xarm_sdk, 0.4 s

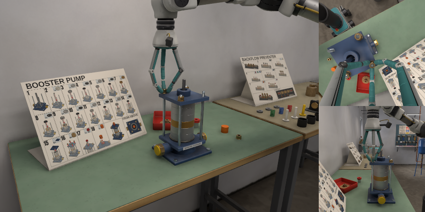R 539 252 232, 0 0 -100, 87 50 0, 13, tips 0 -12 199, 12 7 198, -11 7 199. Camera -149 811 458, 75 -58 -31, -61 -79 1
arm.set_servo_cartesian([539.0, 252.4, 232.4, -179.9, 0.2, 119.8])
arm.set_gripper_position(65)
arm.move_thumb(0.0, -11.9, 198.7)
arm.move_index(12.1, 7.0, 198.3)
arm.move_middle(-11.4, 7.0, 198.8)

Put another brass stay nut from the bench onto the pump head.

arm.set_servo_cartesian([538.3, 253.7, 232.3, -179.8, 0.3, 56.4])
arm.set_gripper_position(0)
arm.move_thumb(0.0, 2.2, 194.1)
arm.move_index(-8.8, -4.2, 189.3)
arm.move_middle(8.8, -6.0, 189.5)
